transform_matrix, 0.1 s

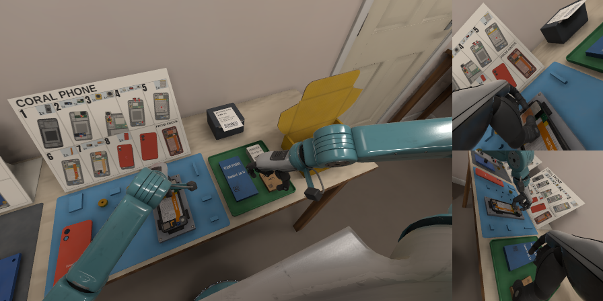R 335 -238 101, -4 -1 -100, 81 58 -4, 40, tips 15 9 116, 15 85 117, 6 44 74. L 475 25 26, 2 0 -100, -100 1 -2, 9, tips 18 -30 106, 18 -63 108, 6 -45 64. Base. Head -23 52. Camera 127 -29 587, 57 -24 -78, -39 -92 0
right matrix: -0.582 0.812 -0.036 0.335 0.813 0.582 -0.010 -0.238 0.013 -0.035 -0.999 0.101; gripper: 0.040; thumb: 0.015 0.009 0.116; index: 0.015 0.085 0.117; middle: 0.006 0.044 0.074
left matrix: -0.011 -1.000 0.021 0.475 -1.000 0.011 0.000 0.025 -0.001 -0.021 -1.000 0.026; gripper: 0.009; thumb: 0.018 -0.030 0.106; index: 0.018 -0.063 0.108; middle: 0.006 -0.045 0.064
base: 0.000 0.000 0.000
head: -0.400 0.900

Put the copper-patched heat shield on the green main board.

right matrix: -0.582 0.812 -0.036 0.335 0.813 0.582 -0.010 -0.238 0.013 -0.035 -0.999 0.100; index: 0.015 0.084 0.117
left matrix: -0.020 -1.000 0.017 0.474 -1.000 0.019 -0.008 0.025 0.007 -0.018 -1.000 0.024; gripper: 0.004; thumb: 0.018 -0.032 0.105; index: 0.019 -0.060 0.106
